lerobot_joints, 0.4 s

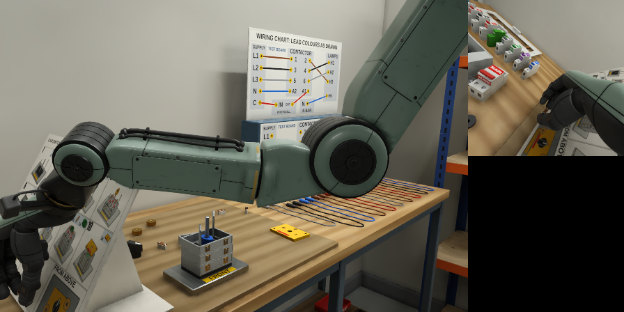R joints -69 24 72 -19 -61 37, 359 617 80, -1 9 -100, 80 60 4, 20, tips 20 36 149, 31 76 150, 8 75 150, -13 48 77. Torso joints 796. Base. Camera -262 517 399, 91 -37 -19, -38 -93 2
{"j1.pos": -68.9, "j2.pos": 24.1, "j3.pos": 71.8, "j4.pos": -18.9, "j5.pos": -60.7, "j6.pos": 37.2, "grip.pos": 18, "thumb_x.pos": 19.5, "thumb_y.pos": 36.0, "thumb_z.pos": 148.9, "index_x.pos": 30.7, "index_y.pos": 75.5, "index_z.pos": 149.6, "middle_x.pos": 7.9, "middle_y.pos": 75.5, "middle_z.pos": 150.3, "ring_x.pos": -13.2, "ring_y.pos": 48.5, "ring_z.pos": 76.8, "t1.pos": 796.1, "forward.pos": 0.0, "left.pos": 0.0, "turn_left.pos": 0.0}

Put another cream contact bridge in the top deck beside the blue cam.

{"j1.pos": -67.2, "j2.pos": 20.3, "j3.pos": 92.0, "j4.pos": -17.9, "j5.pos": -77.1, "j6.pos": 31.6, "grip.pos": 15, "thumb_x.pos": 19.4, "thumb_y.pos": 37.5, "thumb_z.pos": 148.7, "index_x.pos": 30.7, "index_y.pos": 75.0, "index_z.pos": 149.6, "middle_x.pos": 7.8, "middle_y.pos": 74.2, "middle_z.pos": 149.7, "ring_x.pos": -13.2, "ring_y.pos": 48.5, "ring_z.pos": 76.7, "t1.pos": 796.1, "forward.pos": -0.2, "left.pos": 0.0, "turn_left.pos": 0.0}
